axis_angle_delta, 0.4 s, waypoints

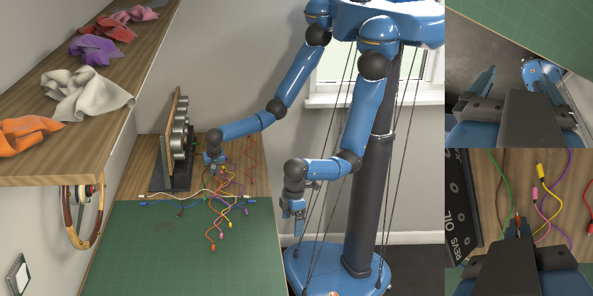R 586 -160 897, -3 -27 -96, -99 10 0, 11. L 440 387 981, 0 0 -100, 0 -100 0, 94. Base. Camera 969 1510 1958, -22 -85 -48, -96 26 -3

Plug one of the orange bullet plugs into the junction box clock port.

right position: -1.7 -8.2 3.2; rotation: 0.00 0.02 1.00 20.1; gripper: 0.0
left position: -0.1 0.0 0.0; rotation: 0.51 -0.86 0.00 0.1
base: 0.0 0.0 0.0
